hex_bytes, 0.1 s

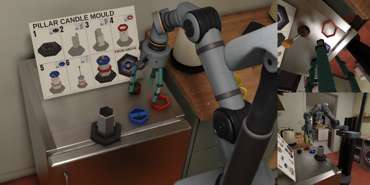R 95 1131 1167, -13 99 -10, 98 14 11, 93. Camera 1242, 4 70 71, 100 -6 0

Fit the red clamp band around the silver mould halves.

8668D98827998327CB46D
